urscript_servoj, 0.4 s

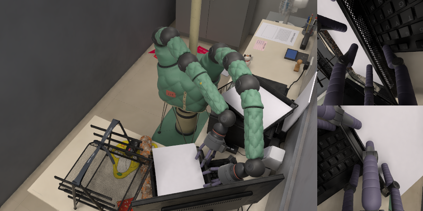R joints -52 73 36 16 -53 66 31, 578 330 807, 59 -17 -79, 50 -69 52, 54. L joints 31 55 6 46 24 76 -9, 655 389 809, 17 -65 -74, -45 62 -65, 53. Torso joints 112. Camera 1233 501 1948, -57 -35 -75, -48 88 -4
servoj([-0.9039, 1.2658, 0.6356, 0.2785, -0.9289, 1.1432, 0.5341]) # right
rq_move(121) # right
servoj([0.5446, 0.9581, 0.1077, 0.8083, 0.4177, 1.3235, -0.1532]) # left
rq_move(122) # left
set_torso([0.112])

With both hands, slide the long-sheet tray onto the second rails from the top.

servoj([-0.9029, 1.2713, 0.6306, 0.2770, -0.9283, 1.1438, 0.5313]) # right
rq_move(221) # right
servoj([0.5440, 0.9544, 0.1110, 0.8132, 0.4184, 1.3202, -0.1539]) # left
rq_move(222) # left
